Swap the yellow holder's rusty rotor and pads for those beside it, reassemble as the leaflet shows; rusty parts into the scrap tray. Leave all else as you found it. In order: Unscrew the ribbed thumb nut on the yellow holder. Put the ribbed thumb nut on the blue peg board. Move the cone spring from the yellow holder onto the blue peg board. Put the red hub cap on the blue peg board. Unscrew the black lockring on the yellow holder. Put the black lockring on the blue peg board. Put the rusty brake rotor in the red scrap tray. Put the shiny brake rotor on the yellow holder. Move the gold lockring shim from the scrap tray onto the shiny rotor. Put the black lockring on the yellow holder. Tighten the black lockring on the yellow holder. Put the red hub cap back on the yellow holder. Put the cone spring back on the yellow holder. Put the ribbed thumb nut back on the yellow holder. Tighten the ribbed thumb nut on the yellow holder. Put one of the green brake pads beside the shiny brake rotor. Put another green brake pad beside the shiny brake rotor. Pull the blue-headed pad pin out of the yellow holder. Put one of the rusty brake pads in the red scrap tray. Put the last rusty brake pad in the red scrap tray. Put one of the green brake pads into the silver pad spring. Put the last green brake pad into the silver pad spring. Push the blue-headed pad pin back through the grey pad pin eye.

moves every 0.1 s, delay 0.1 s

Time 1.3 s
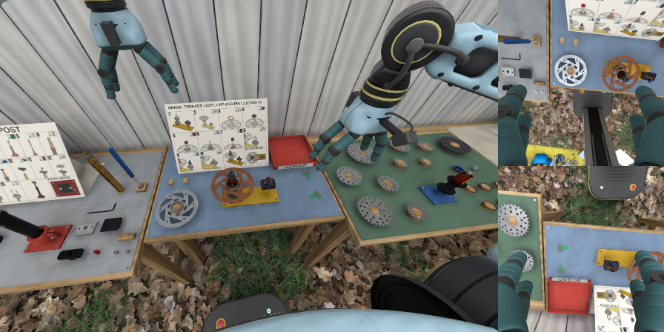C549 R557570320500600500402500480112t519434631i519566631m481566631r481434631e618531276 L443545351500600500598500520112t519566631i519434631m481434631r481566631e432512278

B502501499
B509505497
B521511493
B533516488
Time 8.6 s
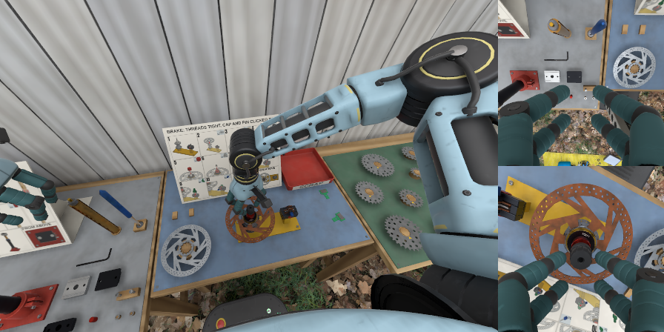C549 R501617316500600500420500440030t519477631i519523631m481523631r481477631e569526310 L400575290500600500598500520023t519520631i519480631m481480631r481520631e376540221

hold
Rt500505500i500495500m500495500r500505500
hold
Rt500505500
Rt500505500i500495500m500495500r500505500
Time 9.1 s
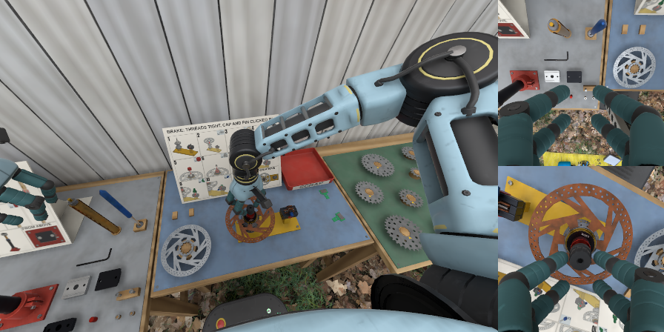C549 R501617316500600500420500440024t519480631i519520631m481520631r481480631e569526310 L400575290500600500598500520023t519520631i519480631m481480631r481520631e376540221

Rt500505500i500496500m500496500r500504500
Rt500501500i500498500m500498500r500502500
Rt500510496i500485494m500486494r500514494
Rt500520490i500471484m500473485r500527485
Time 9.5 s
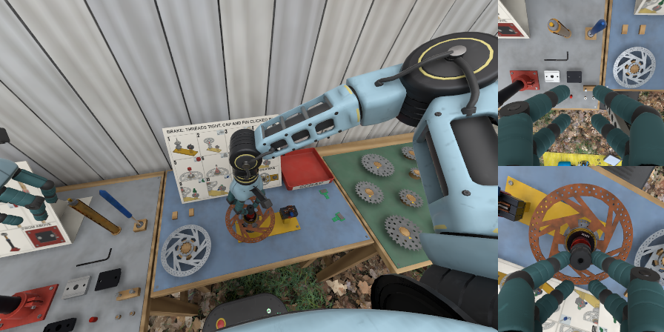C549 R501617316500600500420500440018t519483632i519517631m481516631r481484631e569526310 L400575290500600500598500520023t519520631i519480631m481480631r481520631e376540221

R500500499500496500500t500525487i500465479m500468480r500532480
R498499497500477500500t500523488i500467480m500478486r500522486
R496499494500455500500t500523488i500466480m500478486r500522486
R495499491500437500500m500478487r500522487
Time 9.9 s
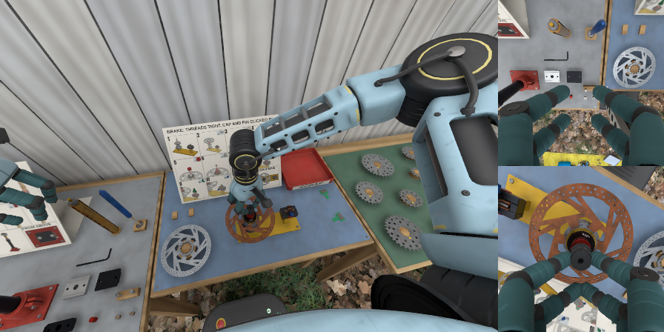C549 R501617316500600500424500436015t519485630i519516630m481505626r481495626e569527310 L400575290500600500598500520023t519520631i519480631m481480631r481520631e376540221

R496499489500429500500t499523489e498506502
R498499488500426500500
R500499487500426500500
R502499488500426500500t500522490i500467482m500479487r500521487
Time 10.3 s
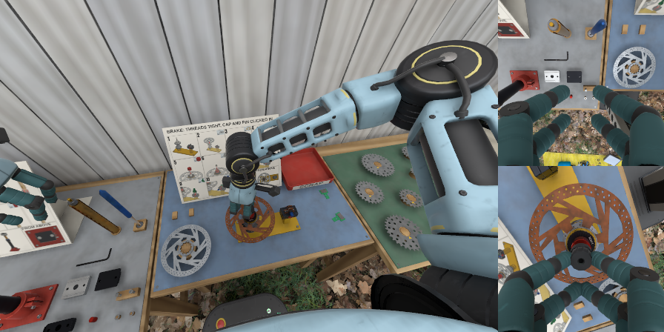C549 R499617313500600500485500401015t519485630i519516630m481505627r481495627e568529311 L400574290500600500598500520023t519520631i519480631m481480631r481520631e376540221

R504499488500426500500t500521490i500468482m500480487r500520487
R507499489500425500500i500469483m500481488r500519488e507504500
R509499491500425500500t500520491i500469483m500482489r500518489e510504500
R510499493500425500500t500519491e510502499
